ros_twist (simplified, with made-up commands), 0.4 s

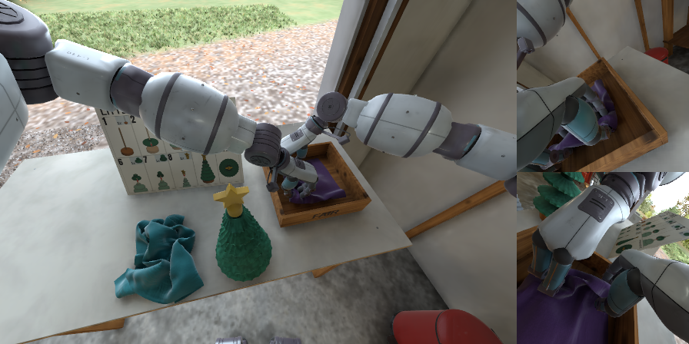R 651 -108 46, 1 2 -100, -20 98 2, 23, tips 21 36 154, 30 80 155, 6 80 155. L 542 -129 41, 1 0 -100, -19 98 0, 24, tips 21 -36 153, 30 -80 154, 6 -80 155. Base. Head 0 52. Camera 218 0 563, 62 0 -78, 0 -100 0

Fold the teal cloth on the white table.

right_twist: {linear: {x: -0.001, y: 0.008, z: -0.001}, angular: {x: 0.00, y: 0.00, z: 0.00}}
right_gripper: {position: 0.022}
right_thumb: {thumb_x: 0.000, thumb_y: 0.000, thumb_z: 0.000}
right_index: {index_x: 0.000, index_y: 0.000, index_z: 0.000}
right_middle: {middle_x: 0.000, middle_y: 0.000, middle_z: 0.000}
left_twist: {linear: {x: 0.000, y: 0.003, z: -0.001}, angular: {x: 0.00, y: 0.00, z: 0.00}}
left_gripper: {position: 0.022}
left_thumb: {thumb_x: 0.000, thumb_y: 0.000, thumb_z: 0.000}
left_index: {index_x: 0.000, index_y: 0.000, index_z: 0.000}
left_middle: {middle_x: 0.000, middle_y: 0.003, middle_z: -0.001}
cmd_vel: {linear: {x: 0.000, y: 0.000}, angular: {z: 0.000}}
head: {pan: 0.00, tilt: 0.00}
